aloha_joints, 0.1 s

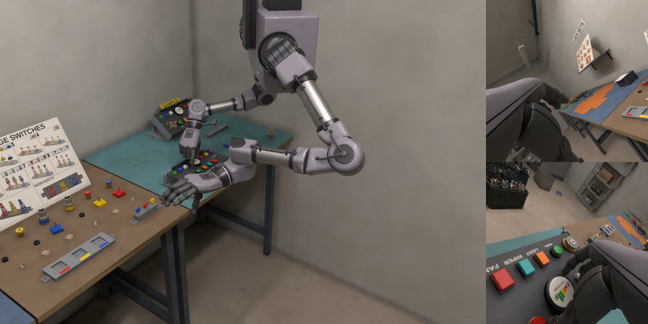R joints -18 20 101 -125 67 108, 301 -177 65, 0 1 -100, 40 92 1, 44, tips 15 5 124, 24 85 126, 5 43 74, -11 40 66, -27 38 59. L joints -38 49 136 141 53 -96, 379 374 228, 60 22 -77, -72 -26 -64, 96, tips 15 12 123, 26 -105 124, 5 -106 125, -16 -106 122, -40 -102 103. Torso joints 605. Base. Camera 385 1460 981, -15 -86 -49, -99 17 1
[-0.665, 0.856, 2.382, 2.454, 0.931, -1.677, 1.00, 0.015, 0.012, 0.123, 0.026, -0.105, 0.124, 0.005, -0.106, 0.125, -0.016, -0.106, 0.122, -0.040, -0.102, 0.103, -0.319, 0.353, 1.769, -2.176, 1.175, 1.883, 0.46, 0.015, 0.005, 0.124, 0.024, 0.085, 0.126, 0.005, 0.043, 0.074, -0.011, 0.040, 0.066, -0.027, 0.038, 0.059, 0.605, 0.000, 0.000, 0.000]

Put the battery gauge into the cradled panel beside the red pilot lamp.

[-0.665, 0.856, 2.382, 2.454, 0.931, -1.677, 1.00, 0.015, 0.012, 0.123, 0.026, -0.105, 0.124, 0.005, -0.106, 0.125, -0.016, -0.106, 0.122, -0.040, -0.102, 0.103, -0.319, 0.356, 1.775, -2.175, 1.178, 1.889, 0.43, 0.015, 0.008, 0.124, 0.024, 0.086, 0.126, 0.005, 0.043, 0.074, -0.011, 0.040, 0.066, -0.027, 0.038, 0.059, 0.605, 0.000, 0.000, 0.000]
